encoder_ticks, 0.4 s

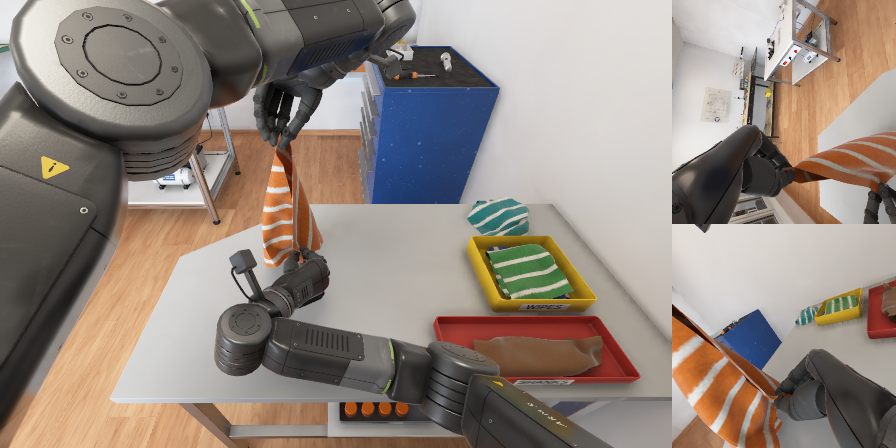R joints 47 -6 -77 92 146 114 -23, 495 69 132, 90 22 -38, 24 -97 0, 0, tips 13 38 125, 18 51 125, 4 49 126, -12 47 122, -27 49 110. L joints 121 -11 -122 39 92 -116 65, 550 91 347, -40 40 -83, -71 -71 0, 0, tips 17 -40 125, 17 -52 126, 5 -47 126, -13 -47 122, -27 -48 109. Torso joints 278. Base. Head 0 40. Camera 104 0 574, 73 0 -68, 0 -100 0
2582,1979,1176,3097,3705,3347,1789,0,13,38,125,18,51,125,4,49,126,-12,47,122,-27,49,110,3429,1920,659,2493,3098,733,2790,0,17,-40,125,17,-52,126,5,-47,126,-13,-47,122,-27,-48,109,278,0,0,2048,2049,2502

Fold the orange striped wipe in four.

2564,2045,1164,3183,3673,3288,1786,0,18,65,115,20,38,120,5,42,122,-12,48,122,-27,49,110,3460,1965,680,2589,3108,751,2831,1,17,-64,114,19,-36,120,5,-41,121,-13,-47,122,-27,-48,109,278,0,0,2048,2049,2502
